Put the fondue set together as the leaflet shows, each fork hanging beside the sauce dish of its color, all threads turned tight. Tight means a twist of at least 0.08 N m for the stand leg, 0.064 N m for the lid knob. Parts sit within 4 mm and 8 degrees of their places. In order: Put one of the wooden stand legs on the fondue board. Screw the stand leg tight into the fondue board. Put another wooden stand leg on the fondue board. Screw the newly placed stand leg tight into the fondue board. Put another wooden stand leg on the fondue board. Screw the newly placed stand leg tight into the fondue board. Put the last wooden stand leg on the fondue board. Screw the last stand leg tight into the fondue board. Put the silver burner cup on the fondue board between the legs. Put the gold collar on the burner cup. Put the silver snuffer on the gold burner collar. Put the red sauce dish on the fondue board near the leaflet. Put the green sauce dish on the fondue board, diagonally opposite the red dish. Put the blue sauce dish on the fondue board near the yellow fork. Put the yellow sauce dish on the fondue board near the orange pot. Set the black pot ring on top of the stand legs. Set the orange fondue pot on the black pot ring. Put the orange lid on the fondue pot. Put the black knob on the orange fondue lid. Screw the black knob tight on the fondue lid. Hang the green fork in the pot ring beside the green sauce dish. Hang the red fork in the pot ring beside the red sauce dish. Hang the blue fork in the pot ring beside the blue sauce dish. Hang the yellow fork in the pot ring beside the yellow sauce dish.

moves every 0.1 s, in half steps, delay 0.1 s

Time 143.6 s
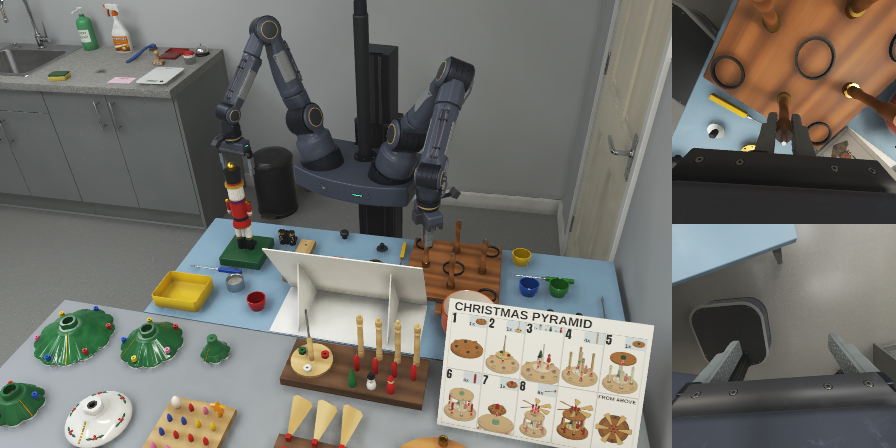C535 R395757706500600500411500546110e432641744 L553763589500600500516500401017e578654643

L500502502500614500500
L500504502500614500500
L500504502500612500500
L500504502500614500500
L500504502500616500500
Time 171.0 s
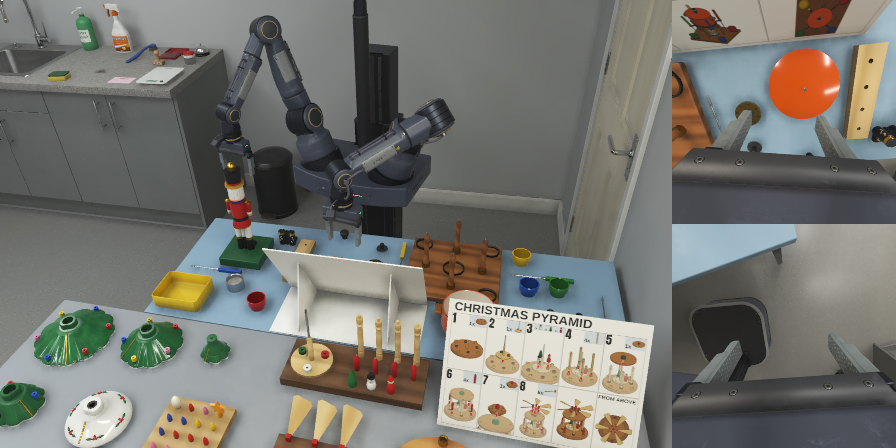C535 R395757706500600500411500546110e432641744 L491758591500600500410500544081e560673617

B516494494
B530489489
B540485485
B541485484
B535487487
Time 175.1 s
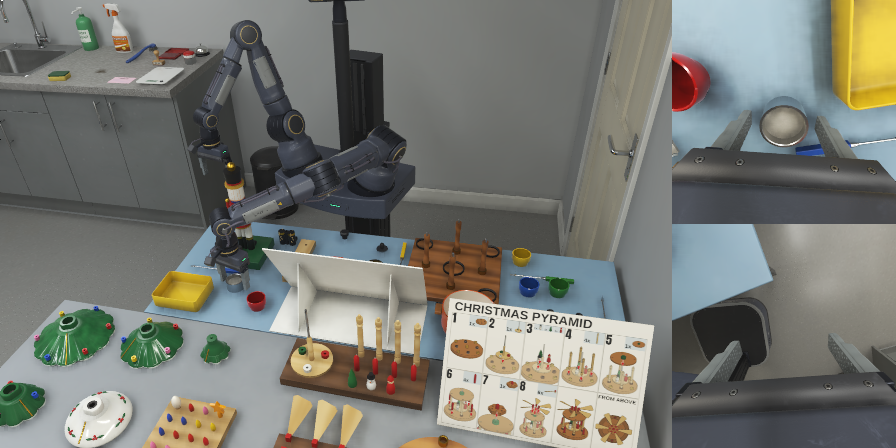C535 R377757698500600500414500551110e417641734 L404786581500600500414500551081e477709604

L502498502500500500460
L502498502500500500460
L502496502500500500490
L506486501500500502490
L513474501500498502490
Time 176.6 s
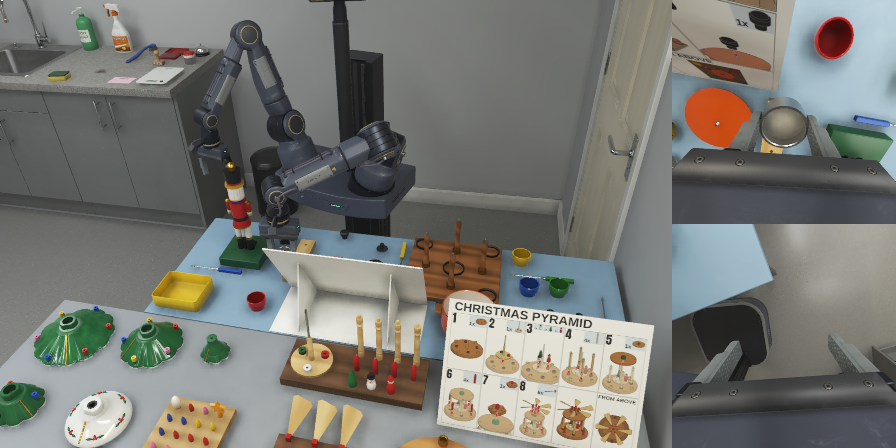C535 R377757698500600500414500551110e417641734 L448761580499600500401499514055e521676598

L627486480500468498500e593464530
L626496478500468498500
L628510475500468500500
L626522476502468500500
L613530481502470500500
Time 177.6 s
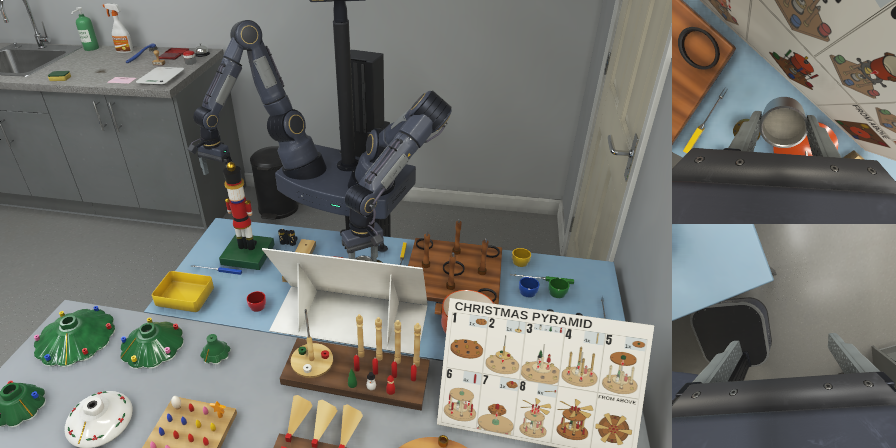C535 R377757698500600500414500551110e416641734 L505767570500600501407500464055e556665611

L500498502
hold
B500499500
B499492500
B498478500
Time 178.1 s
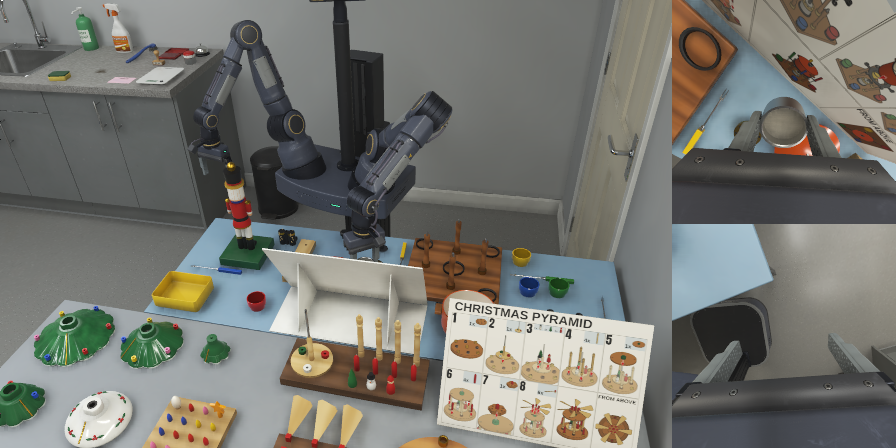C535 R377757698500600500414500551110e416641734 L505768570499600501407499463055e556666611

B496463500
L493494506498500498500 B494452500
B494446500
B494445500
B494448500
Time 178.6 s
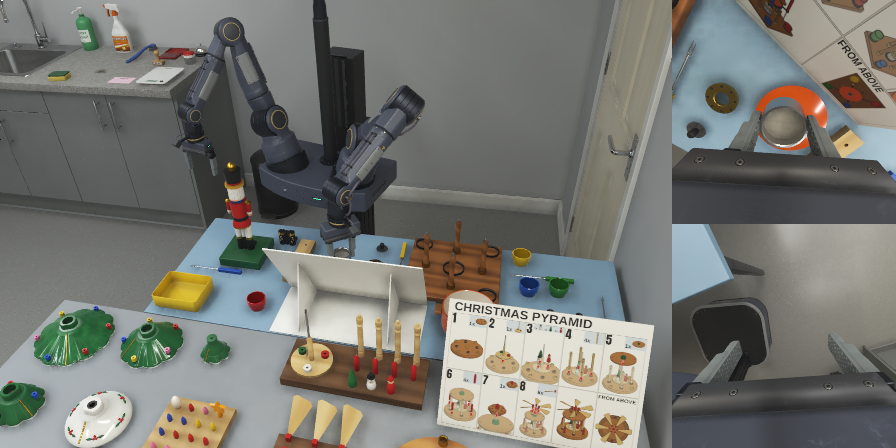C535 R361757710500600500414500551110e400641746 L488767582499600500407499463055e539665623

B495458500
B496470500
B498486500
hold
hold
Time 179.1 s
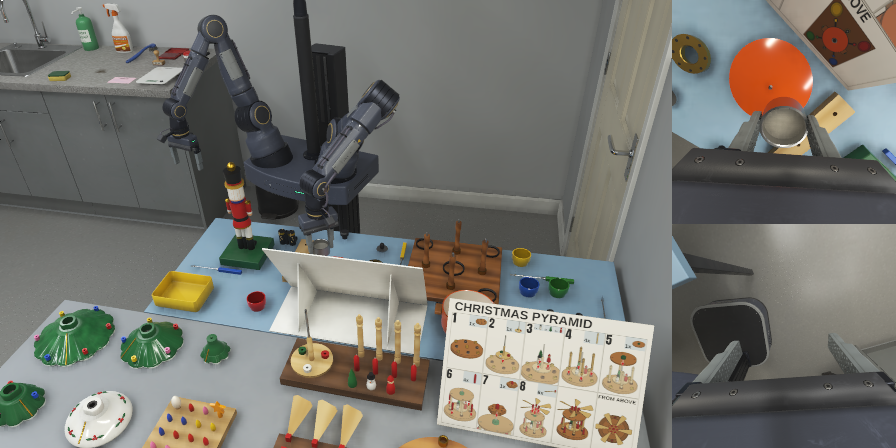C535 R345757722500600500414501551110e384641758 L472767594500600500407500463055e524665635

hold
hold
L509486496
L522474487
L544462468
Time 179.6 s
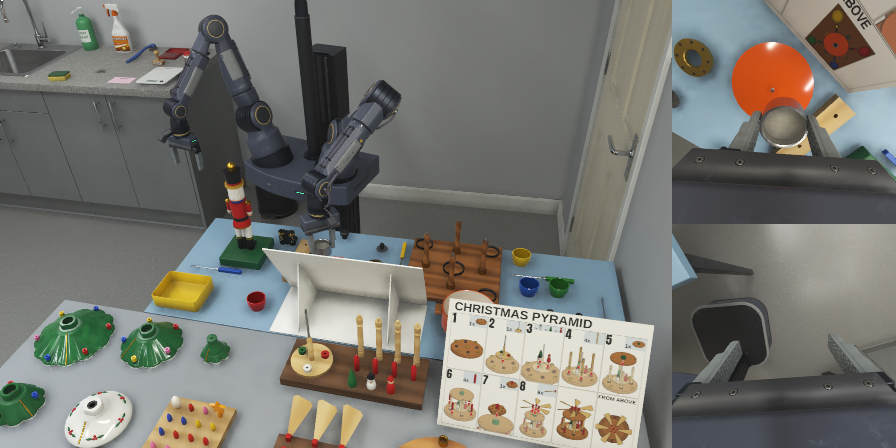C535 R345757722500600500414500551110e384641758 L474766593499600500407500463055e524665636

L564458449
L582454438500498500500
L597452437500496500500
L606454443500488500500
L608460453500478498500
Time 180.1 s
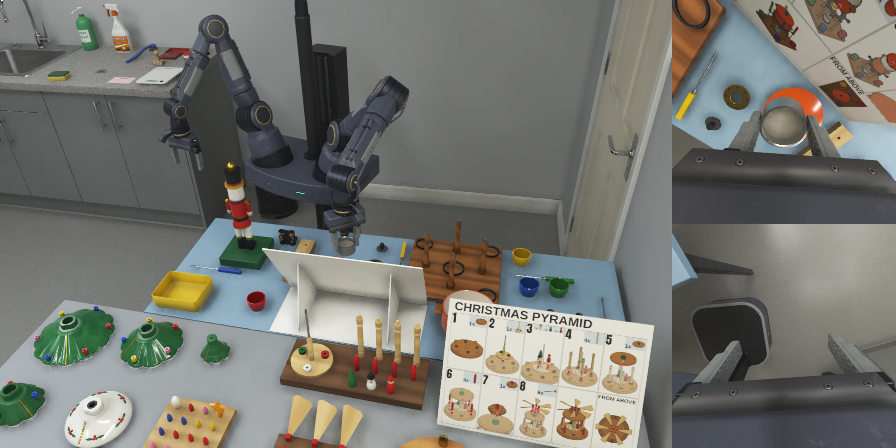C535 R345757722500600500414500551110e384641758 L495754578499600500408499461055e530664640

L616462461500470498500
L619464473500466500500
L622470485500464500500e528504516
L622476495500464498500e528506516
L626484504500464498500
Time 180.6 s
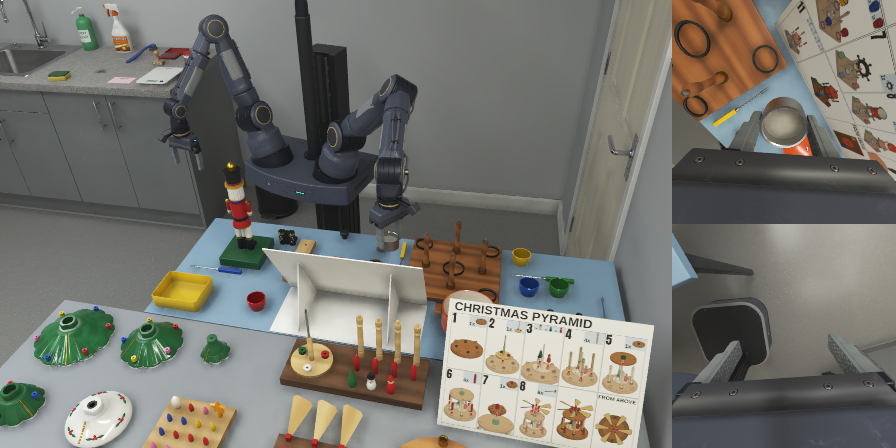C535 R345757722500600500414500551110e384641758 L527745570499600500424500435055e537665644

L622494515500466498500
L624508530500464500500
L613524538500464500500
L604546544500464498500
L588564544500466498500
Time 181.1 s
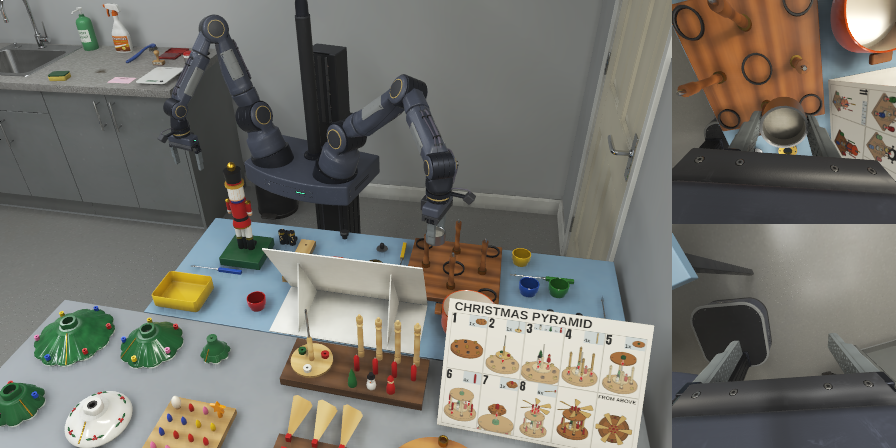C535 R345757722500600500414500551110e384641758 L560748576499600500450500414055e544666649

L568580538500468498500
L545578527498474500500
L524564517500482500500
L512540510500490498500
L502518502500496498500
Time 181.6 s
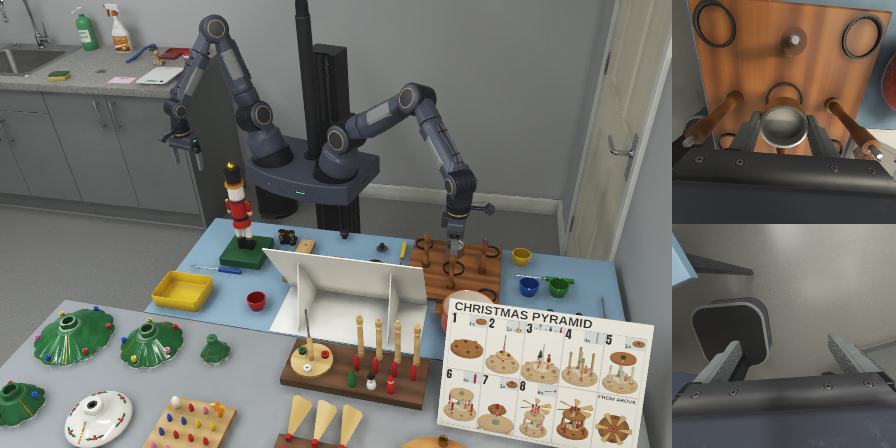C535 R345757722500600500414500551110e384641758 L574767583500600500472500404055e551673649

hold
R500500502
hold
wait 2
L498514502
L498530500
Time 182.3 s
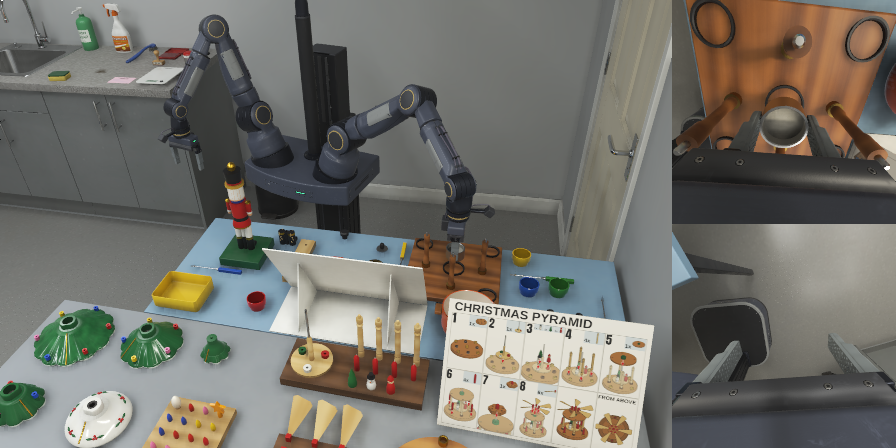C535 R345757722500600500414500551110e384641758 L574769583500600500473500404055e552674649

L498542500
L498544500
L498538502
L500524502e512518499
L500512502e509512502
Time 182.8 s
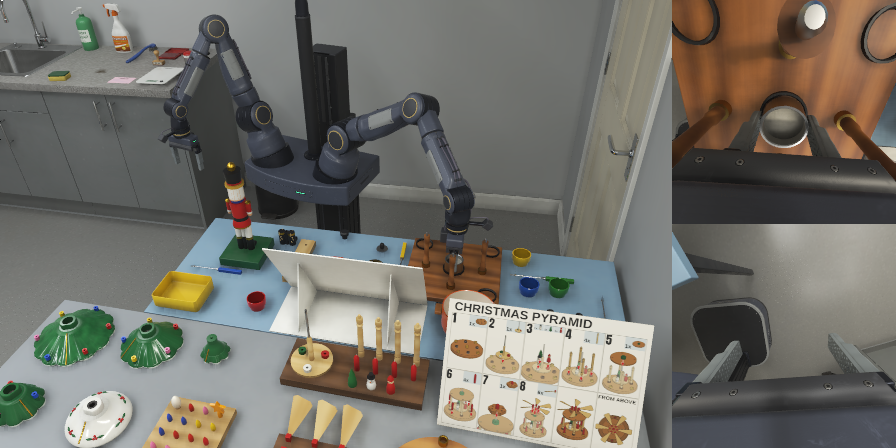C535 R346757722500600500414500551110e384641758 L573780583500600500473500404055e553679646

Le502502502
L498498502
hold
L498498502500500500516
hold
hold
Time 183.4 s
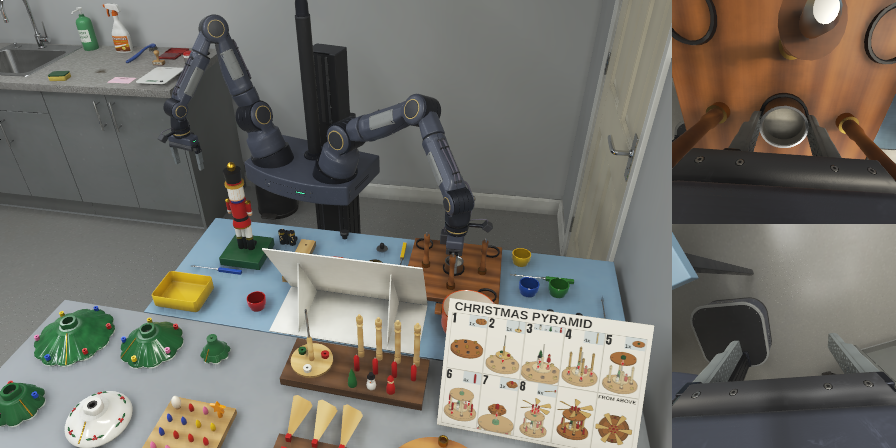C535 R346757722500600500414500551110e384641758 L574781583500600500473500404055e554680646

hold
L500496502
L500482502
L498462502
L493436504
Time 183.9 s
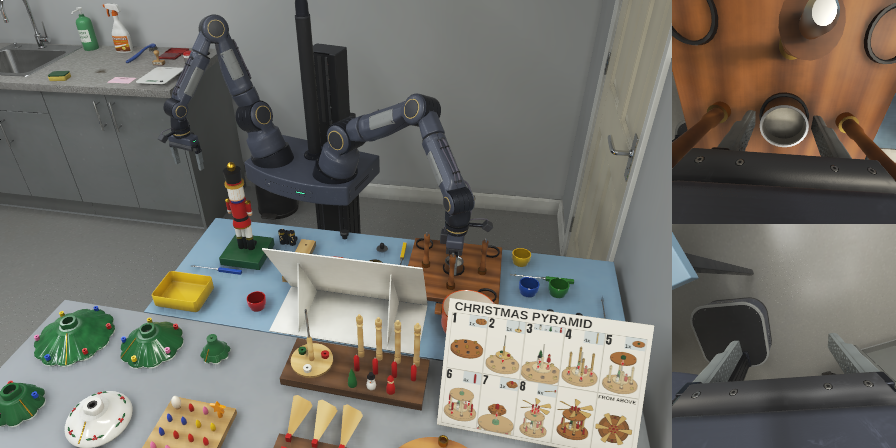C535 R346757722500600500414500551110e384641758 L574780583500600500473500404071e554680646

L482422504
L462428506
L441450511500494500509
L423474515500474500500
L412494518500450502500
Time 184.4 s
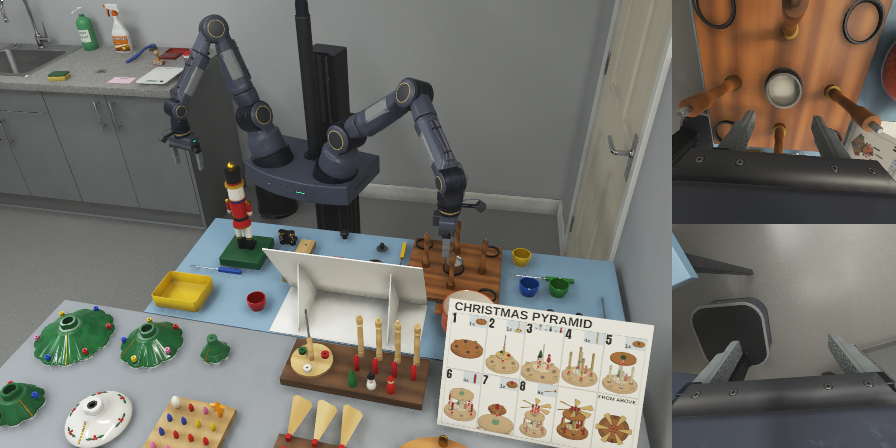C535 R346757722500600500414500551110e384641758 L566764584500600500474500403071e548668651

L394514522500430502500
L381528525500414500500
L374538524500406500500
L380542523500408502500
L390538521500414502500
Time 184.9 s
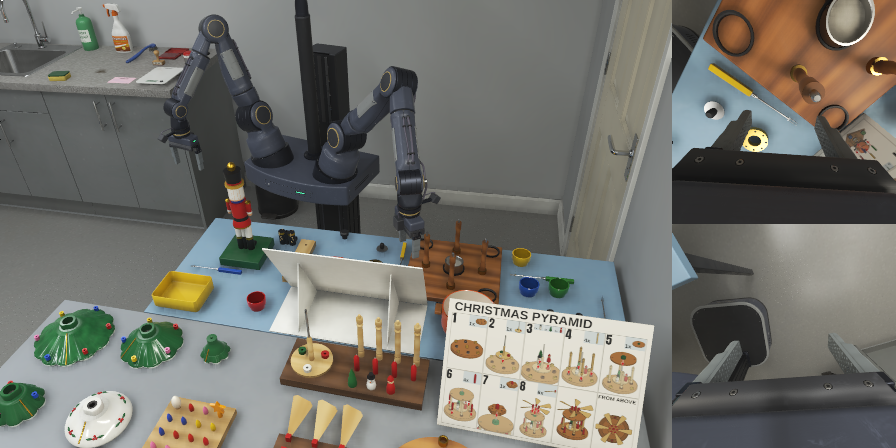C535 R345757722500600500414500551110e384641758 L540767589500600500532500405080e537660650

L405530517500426500500
L429518514500446500500
L457506510500468500500
L483500506500484502500
L495500503500496502500
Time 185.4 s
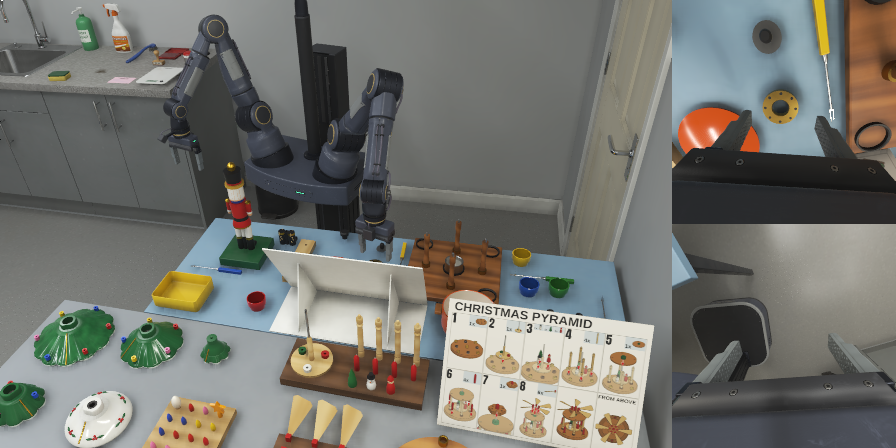C535 R345757722500600500414500551110e384641758 L514776594500600500585500447080e527658644

hold
L500498502
L500500502
L502512502e507508494
L502526502e507516486
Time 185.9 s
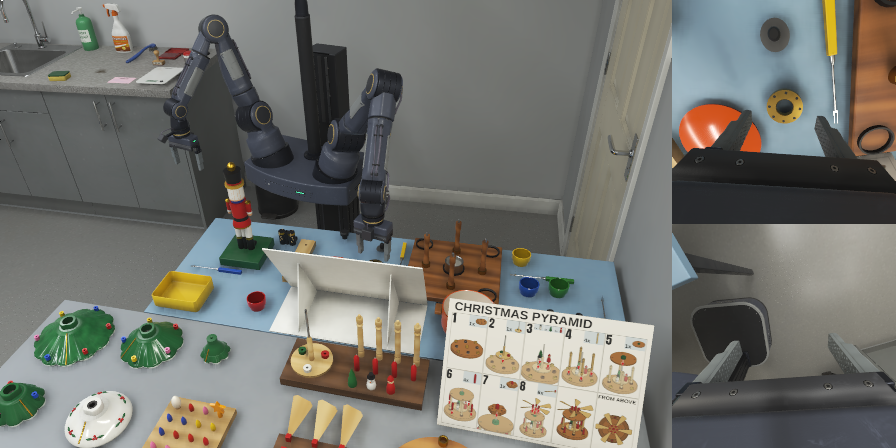C535 R345757722500600500414500551110e384641758 L513776594500600500586500448080e527659644

L502536502e503520479
L500542502e501522475
L500536502e499520480
L500524502498500498460e501514485
L500510502498500498460e501506494
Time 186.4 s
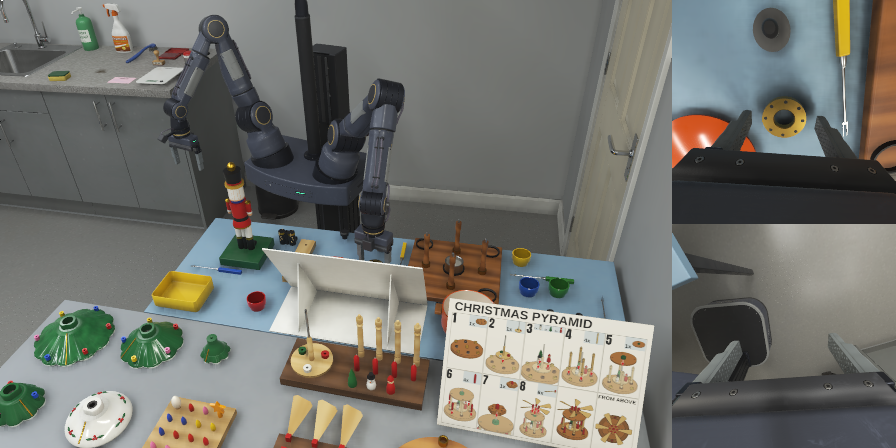C535 R345757722500600500414500551110e384641758 L513786594500600500586500448080e527664639

L501502504500500500460e500502498
hold
L500498502500500500460
L500498500500500500460
L500496500500500500490
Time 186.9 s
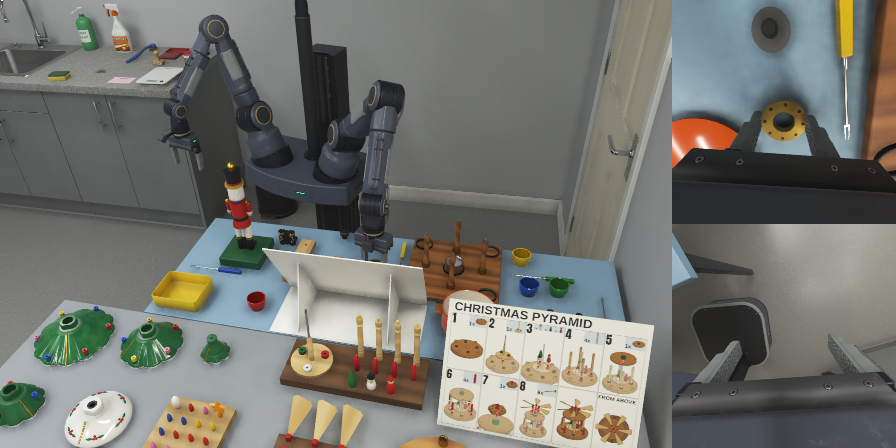C535 R345757722500600500414500551110e384641758 L513787594500600500586500448054e528665638

L502484502500500500490
L503472497500498500490
L510458479500496500500
L519446459500496500500
L540436440500494500500
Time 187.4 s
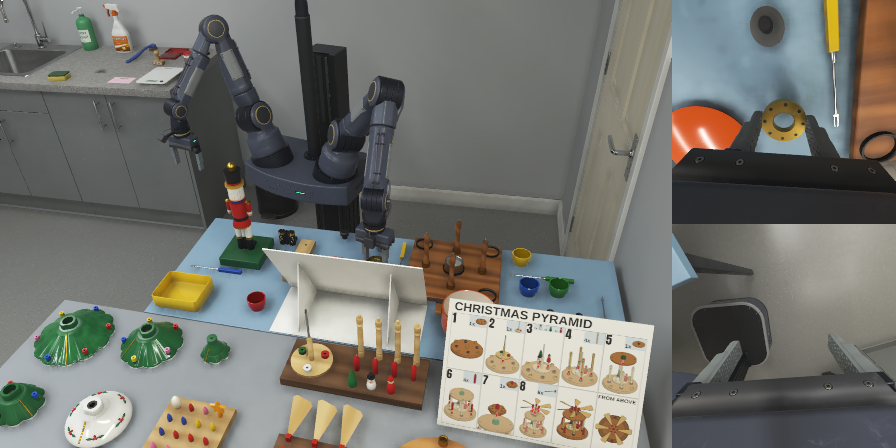C535 R345757722500600500414500551110e384641758 L515780591500600500587500450054e528663640

L556428428500492500500
L569424431500490500500
L575422442498490500500
L586420456498490500500
L592424471500490500500
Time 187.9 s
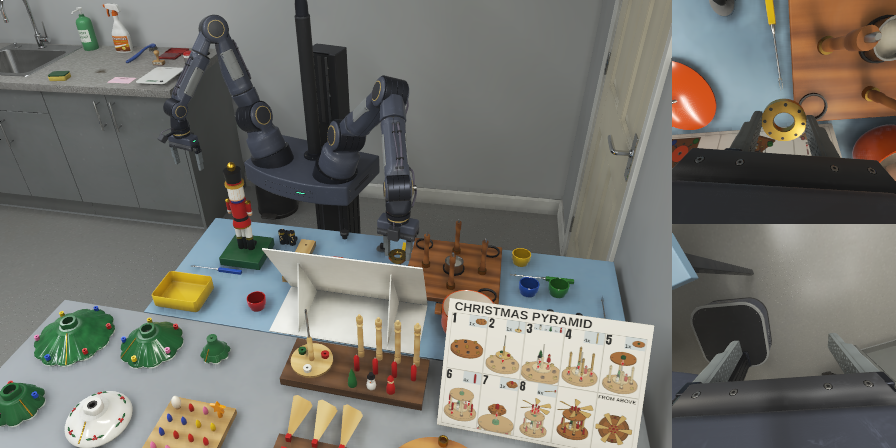C535 R345757722500600500414500551110e384641758 L532760573500600500590500457054e531663641

L600434490500490498500
L604446505500492498500
L599470523500492500500
L588496536500492500500
L578526544500492498500
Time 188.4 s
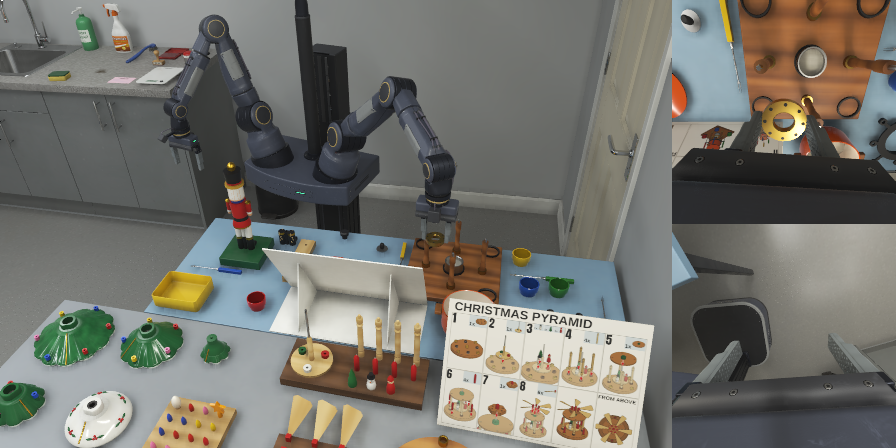C535 R345757722500600500414500551110e384641758 L556747572500600500593500464054e536664644

L563550545500492498500
L548570538500492500500
L535580529500492500500e531526499
L518566516e523524495
L508544508
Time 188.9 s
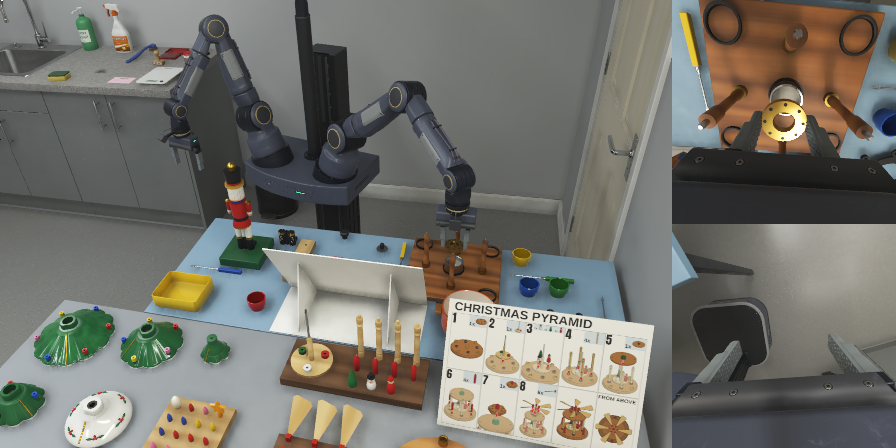C535 R345757722500600500414500551110e384641758 L573764582500600500596500472054e543668646

L501518504
hold
hold
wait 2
L500510502
L498522502
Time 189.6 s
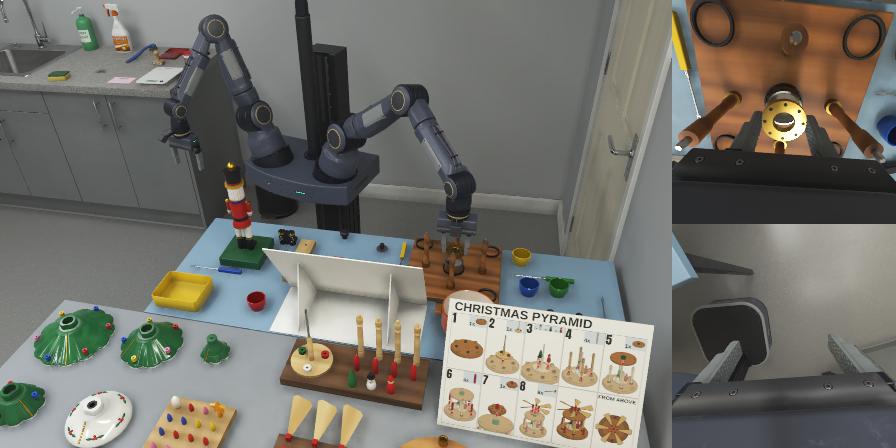C535 R346757722500600500414500551110e384641758 L573768583500600500596500472054e545671645

L498528502
L500524502498498500500
L500522502
L498518502500500500500
L498510502
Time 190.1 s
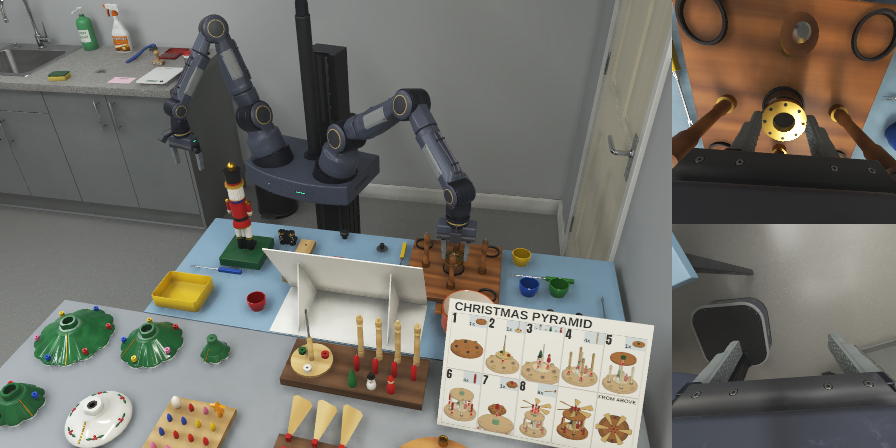C535 R345757722500600500414500551110e384641758 L573775583500600499596500473054e546674643

hold
hold
L500500502500500500518
hold
hold
hold
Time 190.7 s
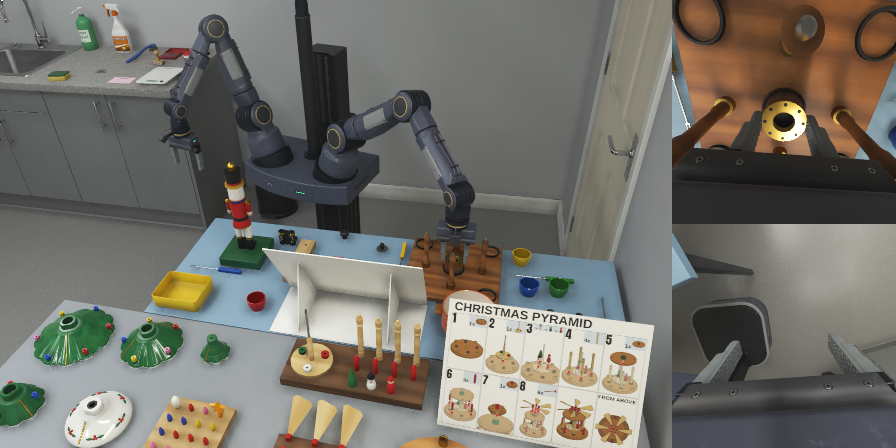C535 R345757722500600500414500551110e384641758 L573776583500600500596500472060e546674643

hold
hold
L498488502
L498474502
L499452506500510500500
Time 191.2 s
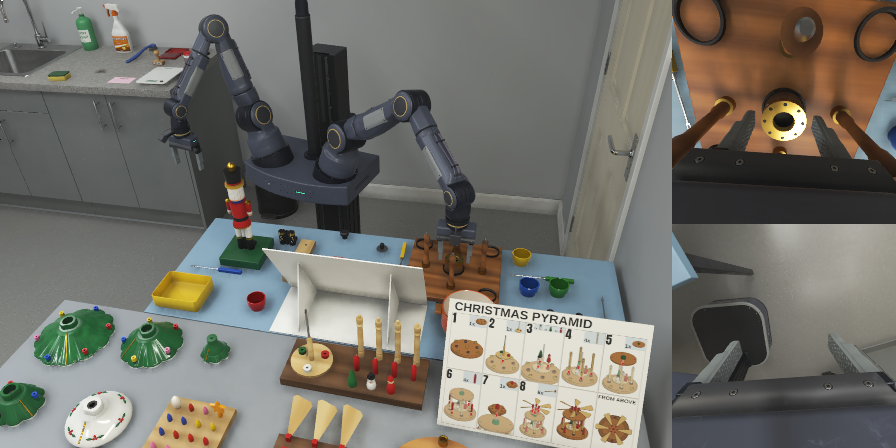C535 R346757722500600500414500551110e384641758 L573775583500600500596500472072e546674643

L500430516500528500500
L498418535500544500500
L493416559500554500500
L482430582500560500469
L469452597500562500500
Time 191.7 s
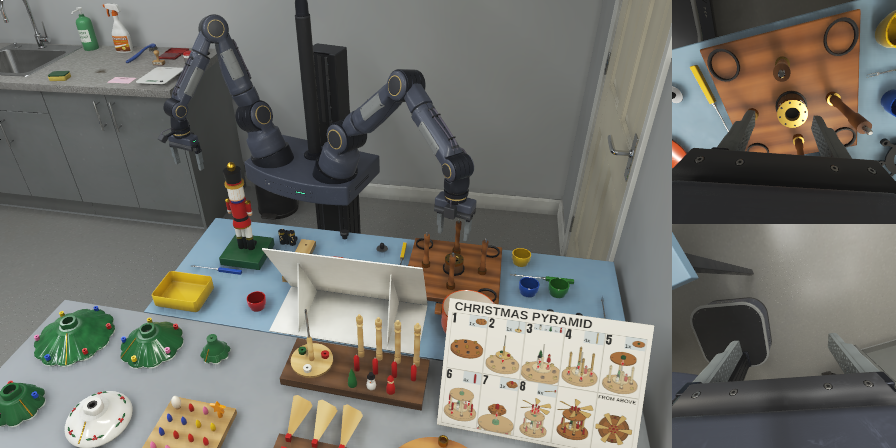C535 R346757722500600500414500551110e384641758 L572756592500600499581499441072e543662653

L449476602500568500500
L429502596502570502500
L410524584502570502500
L397540562500570500500
L390546539500562500500
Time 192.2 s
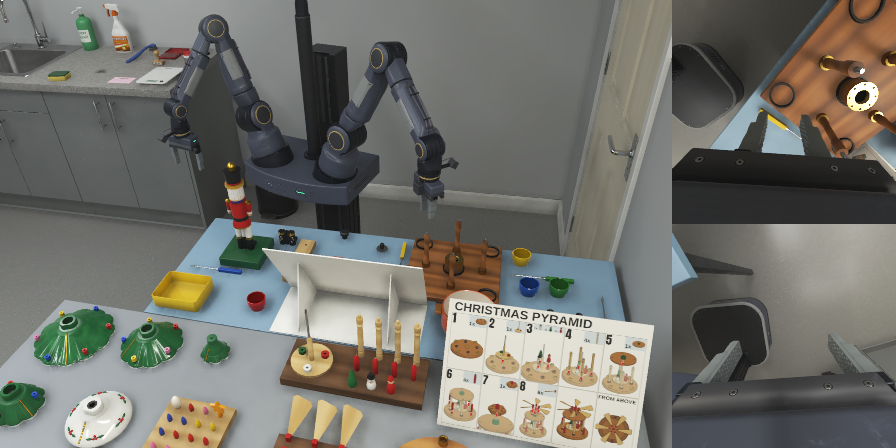C535 R345757722500600500414500551110e384641758 L554755617500600500529500404041e532646671

L389548519502546502500
L396548501500528502500
L400548486
L416544482500502500500
L448534489e516524464
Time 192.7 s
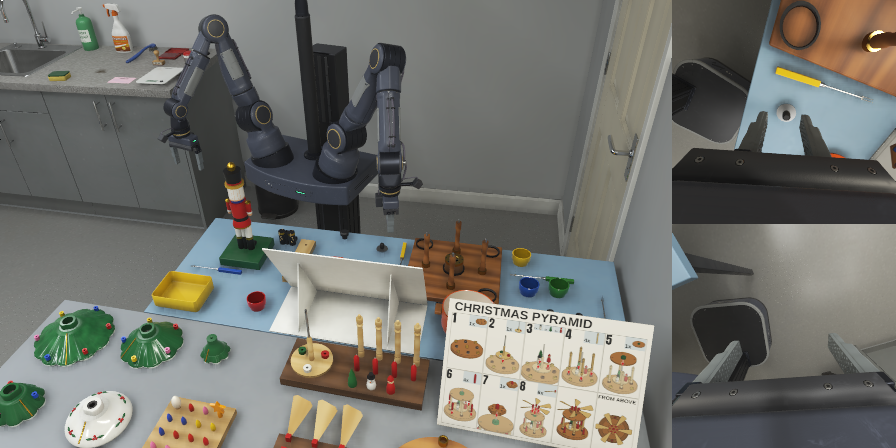C535 R345757722500600500414500551110e384641758 L528767619500600500498500400041e531647667

L474522496
L494508499
hold
L500500502
hold
L502508502
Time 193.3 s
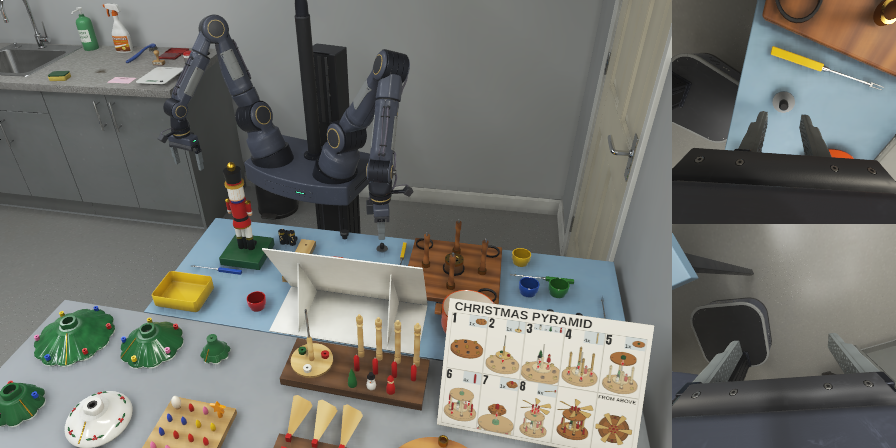C535 R345757722500600500414500551110e384641758 L520773617500600500499500400041e533651662

L502522502
L502538502
L502550502
L500550502
L500536502
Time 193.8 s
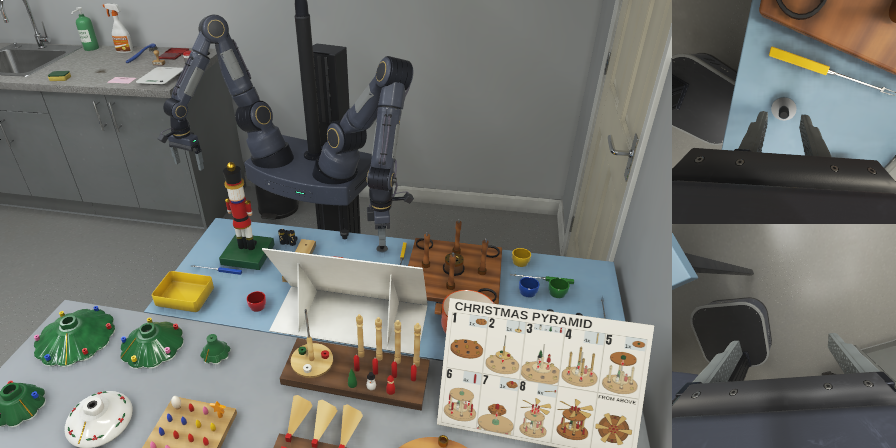C535 R345757722500600500414500551110e384641758 L521779617500600500499500400041e536655655

L500520502500500500460
hold
hold
hold
hold
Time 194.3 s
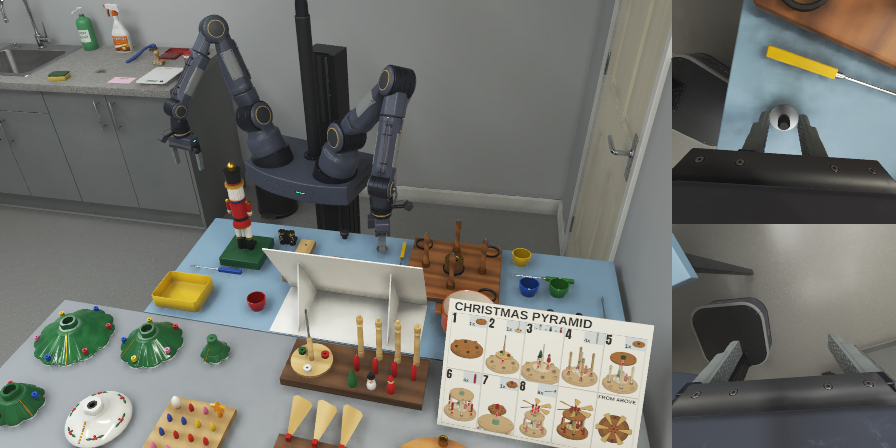C535 R345757722500600500414500551110e384641758 L521786617500600500499500400028e537659651

hold
hold
hold
L500490502
L500474502
L509448496
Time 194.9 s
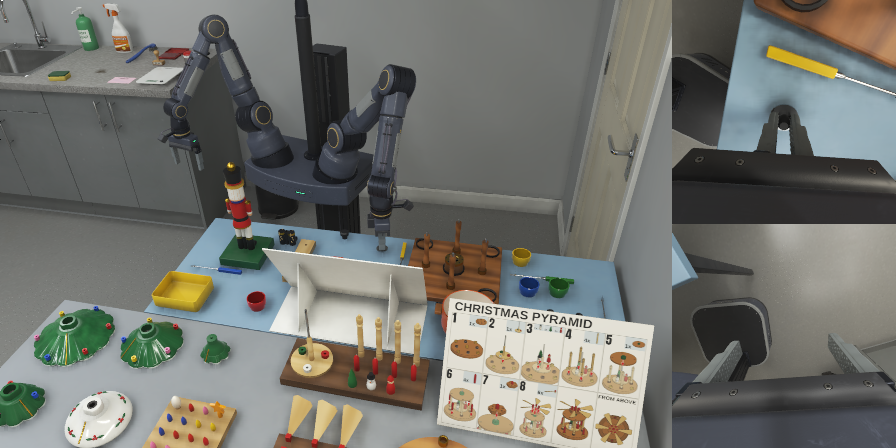C535 R345757722500600500414500551110e384641758 L521785617500600500498500400014e536658652

L526418486
L545404473
L563400459
L575406450
L586410446
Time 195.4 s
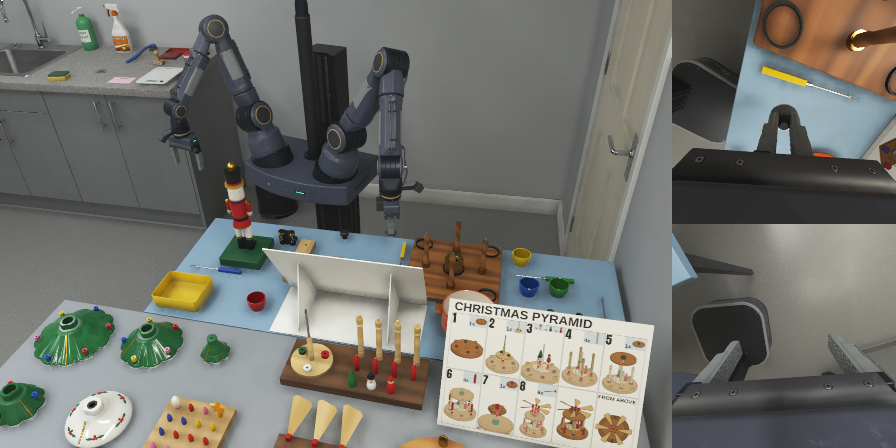C535 R345757722500600500414500551110e384641758 L530765611500600500499500400014e533649665

L594418442
L597428439
L597448439
L595472440e545544461
L585504448
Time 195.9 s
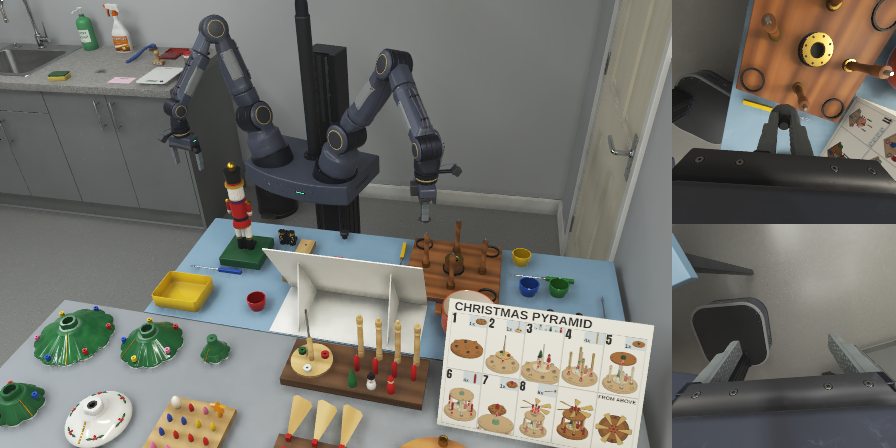C535 R345757722500600500414500551110e384641758 L552745597499600500498500400014e537652663

L570534457
L552564468
L536590478
L524588486
L511564493
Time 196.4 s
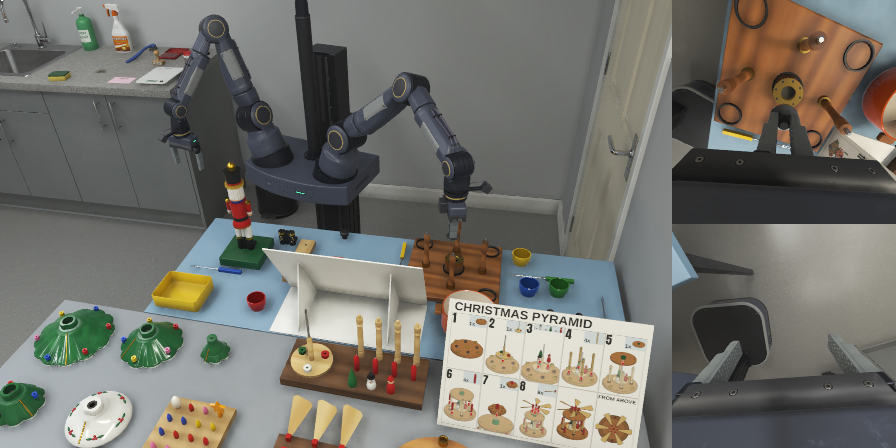C535 R345757722500600500414500551110e384641758 L572755584499600501498501400014e548667652

L502532500
L500512502
hold
hold
hold
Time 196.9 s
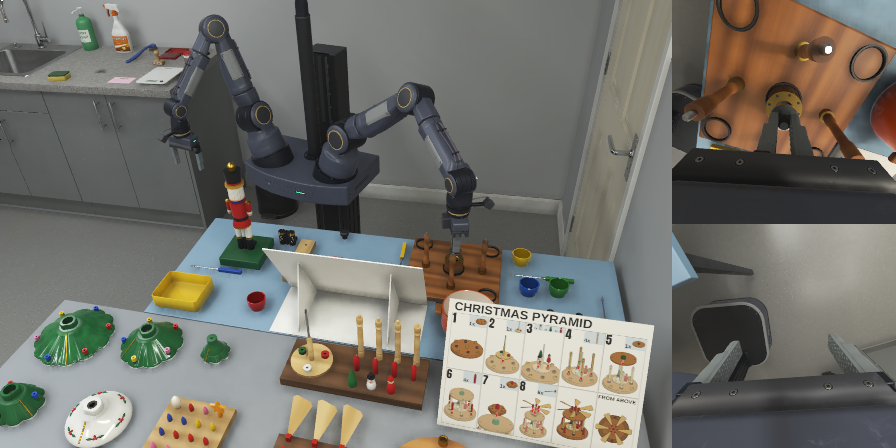C535 R345757722500600500414500551110e384641758 L574765583500600500498500400014e550672649

L498508502
L497518503
L498522502
L500522502
L500520502
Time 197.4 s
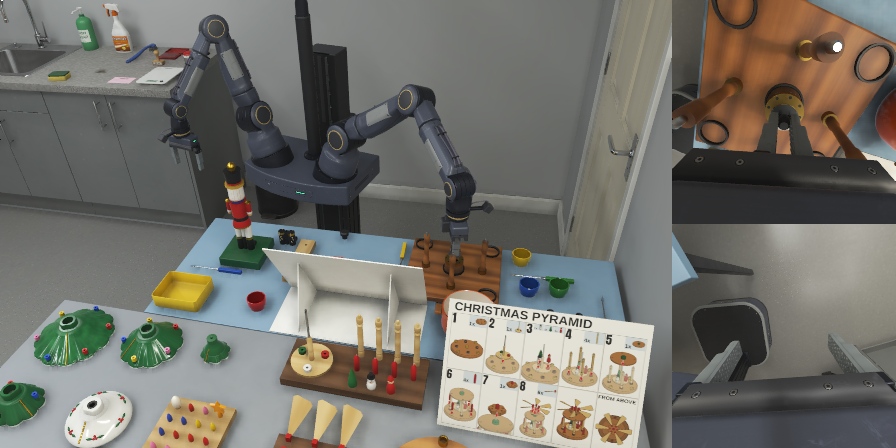C535 R345757722500600500414500551110e384641758 L573769583500600500498500400014e550673648

L498516502
L498508502
hold
hold
L500498500500500500515
hold
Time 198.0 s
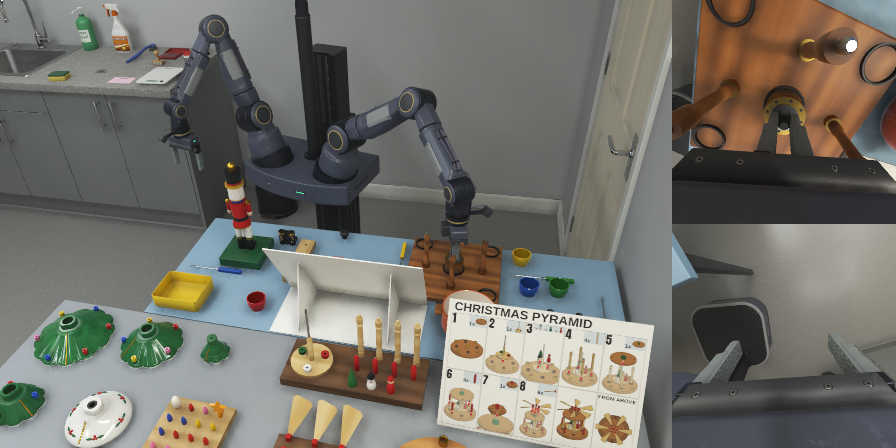C535 R345757722500600500414500551110e384641758 L573772583500600500499500400014e551675647

hold
hold
hold
hold
L498490502
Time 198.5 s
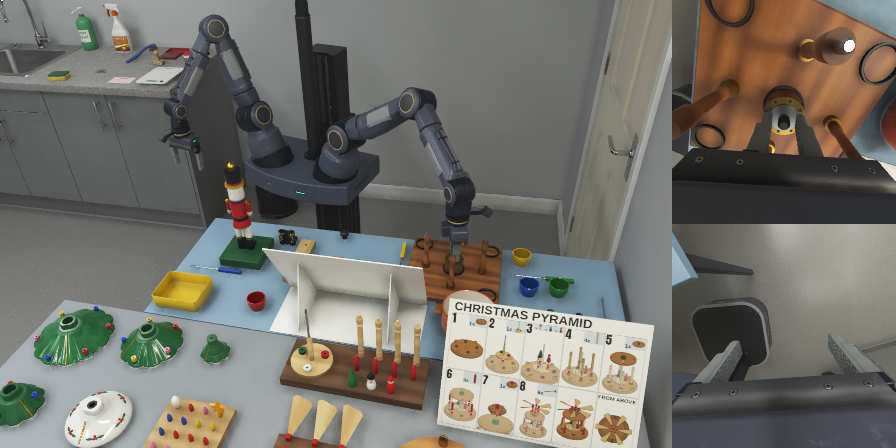C535 R345757722500600500414500551110e384641758 L573772583500600500499500400029e551675647

L498474502
L497448505
L492420510
L479402525
L460398542
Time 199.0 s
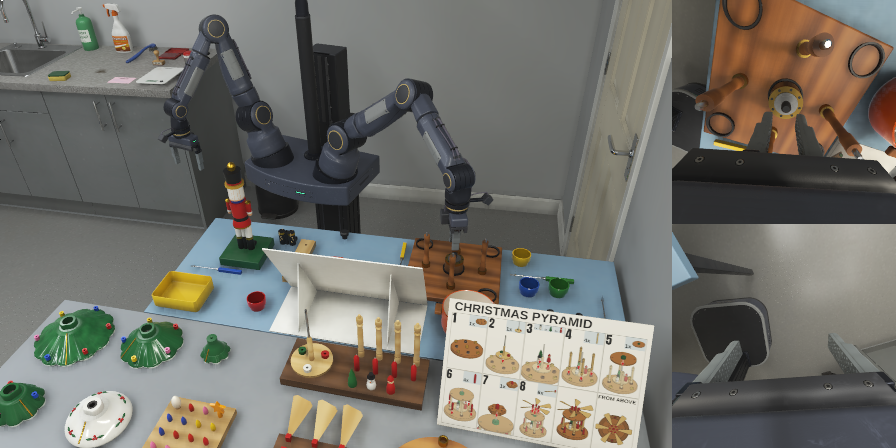C535 R346757722500600500414500551110e384641758 L572759584500600500499500400029e549669650

L440404552
L425410558
L415424560500498502540
L405434560500496502540
L399444553500486500540
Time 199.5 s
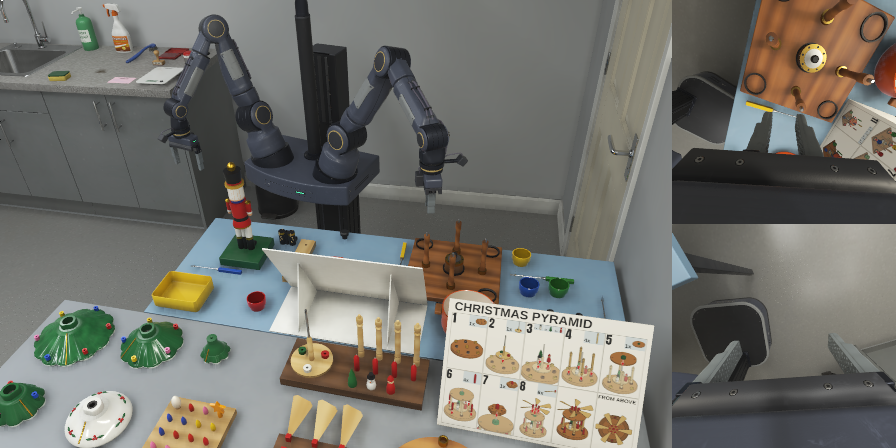C535 R345757722500600500414500551110e384641758 L553735598500600500500500400029e534649667

L390450549500470502540
L387458544500456502540
L383462535502446502500
L379466525502438502500
L379474517500436502500e481492523
